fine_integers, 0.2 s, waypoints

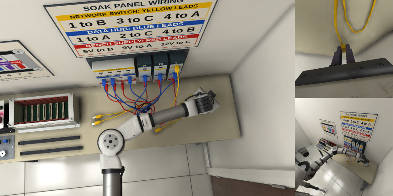R 708 -508 40, 24 -39 -89, 85 53 0, 13. Base. Camera 491 -165 1189, 24 -6 -97, -25 -97 0
70822,-50773,4036,13093,23695,-3184,1268,0,0,0

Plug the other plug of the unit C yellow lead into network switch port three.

68598,-48206,7520,13036,23724,-3170,0,-3,1,1
